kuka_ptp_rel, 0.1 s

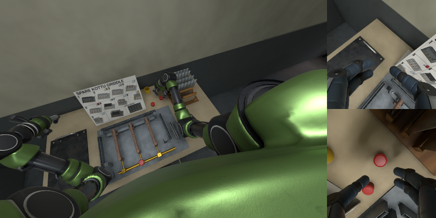R joints 6 17 88 32 -80 129, 613 -217 80, -2 1 -100, -68 -73 0, 45, tips 0 -31 145, 12 31 147, -12 31 147. L joints 36 10 139 43 -106 110, 482 414 330, 47 31 -83, 62 -78 6, 30, tips 0 24 145, 12 -23 147, -12 -23 147. Torso joints 657. Base. Camera 94 -25 845, 44 -19 -88, -39 -92 0

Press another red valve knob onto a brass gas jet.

R: PTP_REL {A1 0.09, A2 0.01, A3 -0.48, A4 0.10, A5 0.36, A6 -0.34}
R: GRIP(45.1)
L: GRIP(29.6)
